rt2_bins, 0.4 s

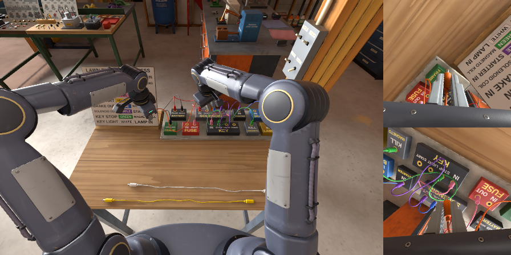R 616 -84 187, 28 -19 -94, -48 82 -31, 11. L 555 183 189, 24 2 -97, 76 62 20, 11. Base. Head 0 49. Camera 52 1 692, 66 0 -75, 0 -100 0

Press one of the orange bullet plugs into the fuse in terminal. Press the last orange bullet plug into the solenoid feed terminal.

0 172 128 126 165 97 93 254 157 72 127 88 109 152 254 128 128 128 128 128
